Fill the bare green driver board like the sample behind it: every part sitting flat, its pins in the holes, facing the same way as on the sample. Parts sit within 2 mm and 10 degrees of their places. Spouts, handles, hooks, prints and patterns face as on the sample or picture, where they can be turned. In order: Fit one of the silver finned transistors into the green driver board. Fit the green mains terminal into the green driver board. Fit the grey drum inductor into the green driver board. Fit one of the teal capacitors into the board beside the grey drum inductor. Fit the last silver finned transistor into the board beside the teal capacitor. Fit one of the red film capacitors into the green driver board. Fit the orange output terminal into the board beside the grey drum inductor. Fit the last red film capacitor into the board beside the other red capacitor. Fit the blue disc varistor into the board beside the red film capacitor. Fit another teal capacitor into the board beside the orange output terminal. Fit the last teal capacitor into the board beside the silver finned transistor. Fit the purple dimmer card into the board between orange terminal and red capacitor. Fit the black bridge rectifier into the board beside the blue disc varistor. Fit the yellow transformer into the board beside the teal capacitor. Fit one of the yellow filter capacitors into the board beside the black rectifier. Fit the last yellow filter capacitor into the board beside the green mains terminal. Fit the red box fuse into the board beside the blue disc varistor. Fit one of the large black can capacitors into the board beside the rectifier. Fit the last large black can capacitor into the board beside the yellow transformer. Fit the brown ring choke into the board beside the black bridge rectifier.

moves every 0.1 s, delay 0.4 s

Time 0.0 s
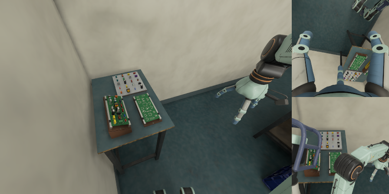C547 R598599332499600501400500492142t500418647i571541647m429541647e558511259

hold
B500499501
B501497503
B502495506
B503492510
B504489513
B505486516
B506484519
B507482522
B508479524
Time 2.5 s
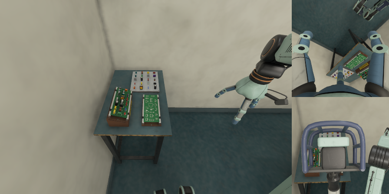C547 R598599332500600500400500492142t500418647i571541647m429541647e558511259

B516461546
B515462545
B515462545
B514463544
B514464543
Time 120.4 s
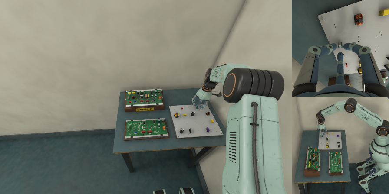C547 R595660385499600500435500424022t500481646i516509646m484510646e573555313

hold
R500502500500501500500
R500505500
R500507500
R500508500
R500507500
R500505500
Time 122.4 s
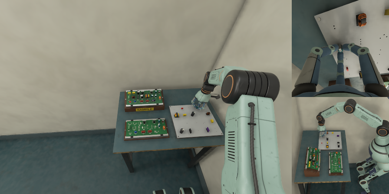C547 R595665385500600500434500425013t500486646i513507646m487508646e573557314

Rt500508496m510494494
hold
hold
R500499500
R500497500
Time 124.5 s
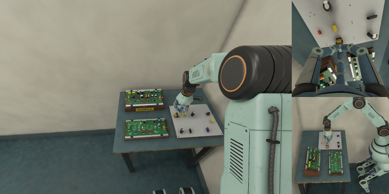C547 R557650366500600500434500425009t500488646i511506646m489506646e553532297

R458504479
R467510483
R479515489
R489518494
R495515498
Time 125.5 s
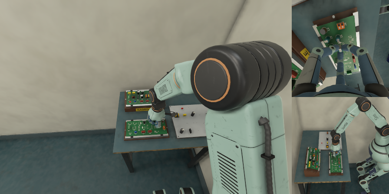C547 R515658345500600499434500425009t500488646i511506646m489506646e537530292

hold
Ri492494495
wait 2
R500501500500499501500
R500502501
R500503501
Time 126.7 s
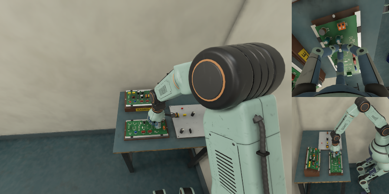C547 R515659345499600500435499424009t500488646i511506646m489506646e537530293

hold
R500501500
R500501500
hold
hold
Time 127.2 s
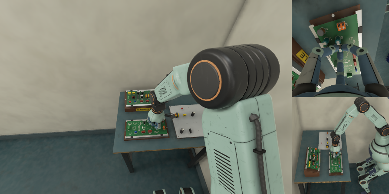C547 R515661345498600499435498424009t500488646i511506646m489506646e536531294

Rt500504499i496497498m505498498
Rt500499500i499500500m501500500
Rt500498500i502501500m498501500
Rt500496500i504502500m496502500
hold
Rt500497500i502501500
Rt500498500i501501500m498501500
Rt500498500m498501500
R500499500i501501500
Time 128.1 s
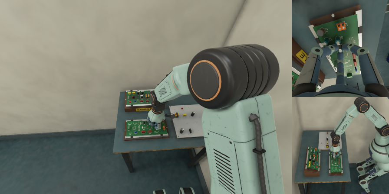C547 R515662345498600500435498424013t500485646i513507646m488507646e536531294

R500496500i501501501
R501492500
R502488500
R507488499500502500500
R515492499500504500500
R528496499500508500500
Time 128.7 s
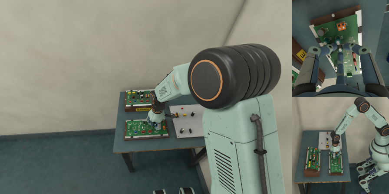C547 R515660345498600500435498424021t500482646i516509646m484509646e537531294

R541499498500511500500
R550499497500514499500
R556500496500515499500
R558500496500516499500
R558500497500516499500
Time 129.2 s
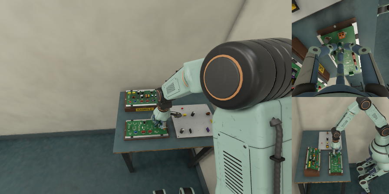C547 R525656345498600500428498430022t500482646i516509647m484509646e541528290

R559500496499517499500
R559500496499516499500
R560500497500516499500
R559500497500516499500
R555501497499515499500
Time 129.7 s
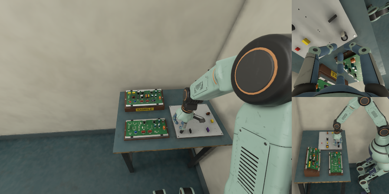C547 R556656343498600501411499454022t500482646i516509647m484509646e553525289

R549503497499514499500
R538507497500511499500
R526510499500507499500
R515510499500504499500
R506507500
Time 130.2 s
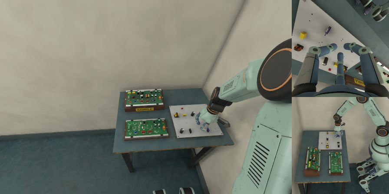C547 R587656341498600500402498483022t500482646i516509647m484509646e566527289

R501504500
hold
hold
hold
hold
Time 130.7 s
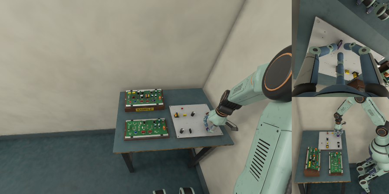C547 R598661340499600500400499493022t500482646i516509647m484509646e572530292

hold
R500502500
R500506500
R500509500
R500510500
R500509500
R500507500
hold
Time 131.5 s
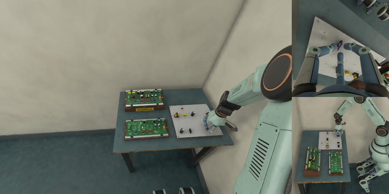C547 R598662340499600500400499492022t500482646i516509647m484509646e573531293

R500501500
hold
hold
Rt500504501i495498500m504498501
hold
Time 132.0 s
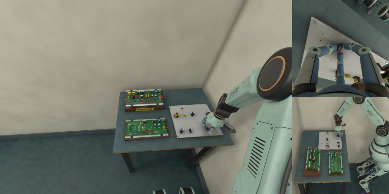C547 R598666340499600500400499492022t500482646i516509647m484509646e574533295

Rt500505500i495497500m504498500
Rt500506500i495497500m505497500
Rt500506500i495497500m505497500
Rt500505500i495497500m505497500
Rt500500499i499499499m506496499
Rt500499499m506495499
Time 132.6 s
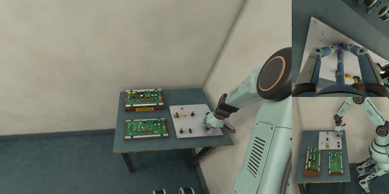C547 R598666340499600500400499492012t500486647i512507647m487508647e574533295

Rt500507497i494496496m505496496
Rt500511496i490493495m508494494
Rt500513495i487492493m510493492
Ri489492494
hold
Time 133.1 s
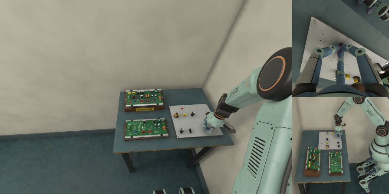C547 R598666340499600500400499492006t500487647i509506647m493505648e574533295

Ri491492494
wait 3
R500498500
R499495500
R498487500500501500500t500511494m509493494
R495480500500503500500
R486479499500508499500
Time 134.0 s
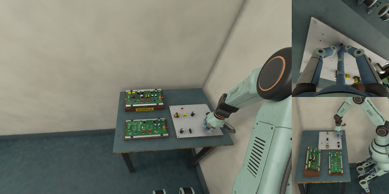C547 R598666340499600500400499492002t500490647i506505646m494505647e574533295

R475481499500514499500
R463487499500520499500
R454493498499526499500
R447498498499530499500
R444500498500532500500
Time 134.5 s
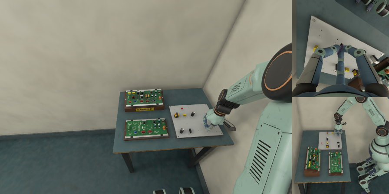C547 R593657340500600500400500502002t500490647i506505646m494505647e570528291

R443500498500532500500
R442500498499533500500
R443500498498532500500
R443500498499532500500t499512494m508493495
R443501498499533500500
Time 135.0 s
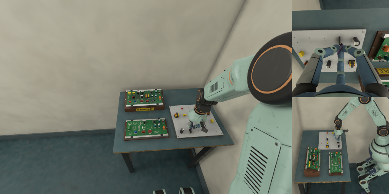C547 R566655339502600499414502552002t500490647i506505646m494505647e558524286

R445501498498532500500
R451503499498528501500
R458505499499524501500
R470509499500518501500
R482511499500511501500
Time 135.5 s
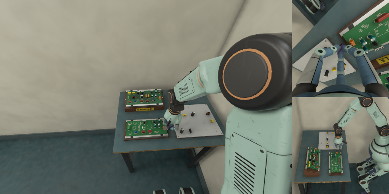C547 R535655338502600495459505591002t500490647i506505646m493505647e546524287

R491509500499505501500
R497505500
R500503500
hold
hold
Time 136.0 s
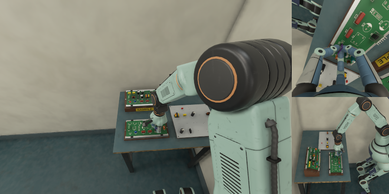C547 R517658337500600493492507599002t500490647i506505646m493505647e538528290

hold
Rt499512494
Rt499512494
Rt499512494
Rt499512494i491491493
Rt499512494
Rt499512494m508494495
Rt499512493m507494495
R500501500500501500500t499512494
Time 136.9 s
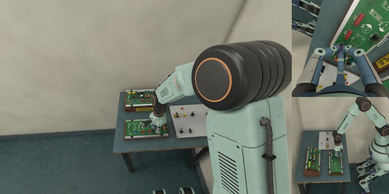C547 R517660337499600493492507599002t500490647i506505646m493505647e537529291

R500502500t499512494
R501502500t499512494
R501503500t499512494m508493495
R501503500t499512494
R501503501t499512494
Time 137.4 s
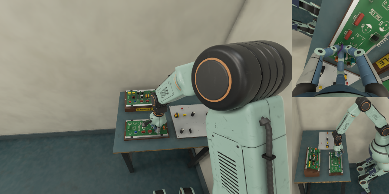C547 R517660337499600493493507599002t500490647i506505646m493505647e537529291

R500503500t499512494
R500503500t499512494
R500503500t499512494
Rt499512494
Rt499512494m507494496
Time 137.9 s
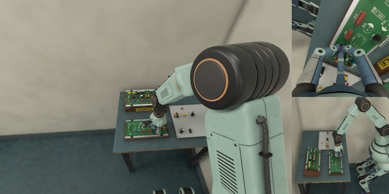C547 R517661337499600492493507599002t500490647i506505646m493505647e537530292

Rt499512494
Rt499512494
Rt499512494
Rt499509496i493494496m505495497
Rt500503499i498498499m502498499
Rt500499500i501501500m499501500
Rt500497500i503501500m497502500
Rt500495500i504502500m495503500
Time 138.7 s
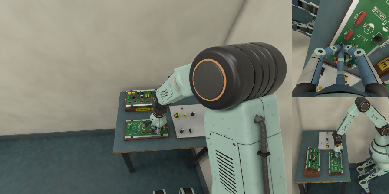C547 R517662337499600493493507599002t500490647i506505646m493505647e537530293

Rt500493499i507503500m492503500
Rt500496499
Ri505501500m496501500
Rt500501500
R500498500
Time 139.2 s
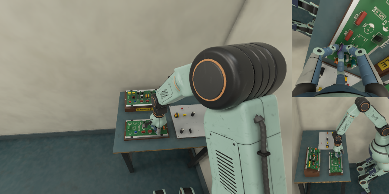C547 R517662337499600493493507599008t500486648i508507646m491507646e537530293

R500495500
R501489500
R503485500501499500500
R509487500501494500500
R518492501500489500500
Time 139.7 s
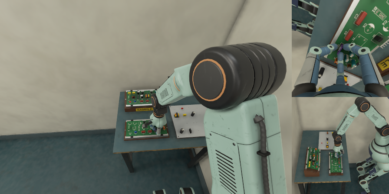C547 R517662337499600492493507599018t500483647i514509646m485509647e537530293

R531496502501482500500
R543499503502476500500
R551500503502471500500
R555500503502468501500
R557500504502467501500
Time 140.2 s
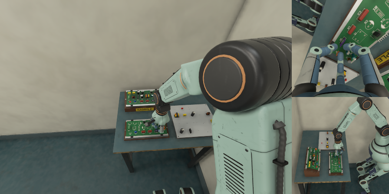C547 R522656337500600493484506599018t500483647i515509646m485509647e540526289

R556501503502468500500
R551503503501471500500
R542506503501475500500
R530510502501482500500
R519513501500489500500
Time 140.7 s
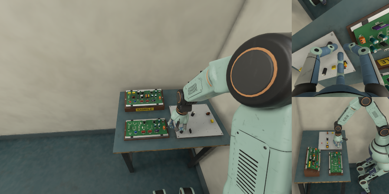C547 R549656339500600498436502576018t500483647i515509646m485509647e551524287

R509510500500495500500
R503506500
hold
hold
hold
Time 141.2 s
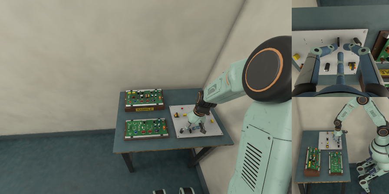C547 R569660340499600500411499545018t500483647i515509646m485509647e560527291

R500500500500499500500
hold
hold
R500502500
R500505500
R499508500
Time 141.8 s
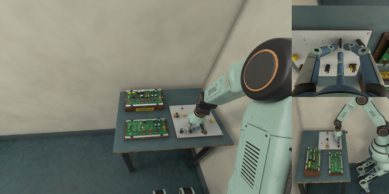C547 R570661340499600500410499544018t500483647i515509646m485509647e560528292

R499509500
R500508500
R500505500
R500502500
R500501500500499500500
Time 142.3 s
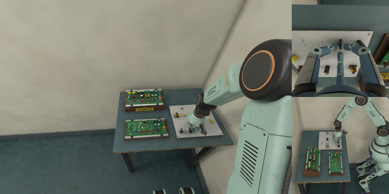C547 R570663340499600500410499543018t500483647i515509646m485509647e560529293

hold
hold
Rt500506500i496498500m504497500
hold
Rt500506500i496497500m504497500
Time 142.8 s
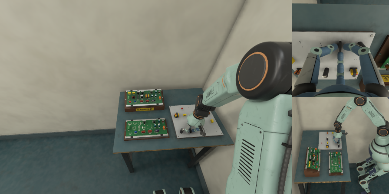C547 R570666340499600500410499543018t500483647i515509646m485509647e561530295

Rt500506500i496497500m505497500
Rt500506500i496497500m505497500
Rt500500499i500499500m505497500
Rt500504497i496497497m504498497
Rt500508495i491495494m508496494
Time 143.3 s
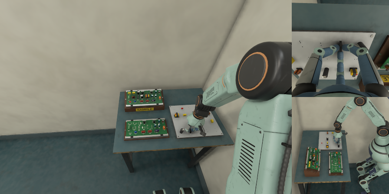C547 R570666340499600500409499542009t500489647i511507647m489506647e561530295

Rt500509496i489494494m508495494
hold
hold
Ri490493494
Rt500508496m508495495
